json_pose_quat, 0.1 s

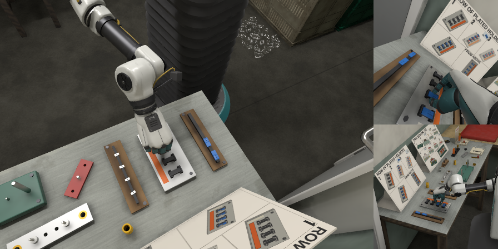R 395 -470 31, 6 -1 -100, 98 -19 6, 3, tips 15 34 125, 16 58 126, 7 45 65, -10 42 58, -22 41 52. Base. Camera 625 -629 684, -33 35 -88, 62 78 8
{"arm": {"position": [0.395, -0.470, 0.031], "rotation": [0.022, 0.773, 0.634, 0.021], "gripper": 0.003, "thumb": [0.015, 0.034, 0.125], "index": [0.016, 0.058, 0.126], "middle": [0.007, 0.045, 0.065], "ring": [-0.010, 0.042, 0.058], "little": [-0.022, 0.041, 0.052]}, "base": [0.000, 0.000, 0.000]}

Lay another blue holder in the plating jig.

{"arm": {"position": [0.395, -0.471, 0.030], "rotation": [0.022, 0.774, 0.632, 0.021], "gripper": 0.000, "thumb": [0.016, 0.042, 0.123], "index": [0.017, 0.051, 0.123], "ring": [-0.010, 0.041, 0.058]}}
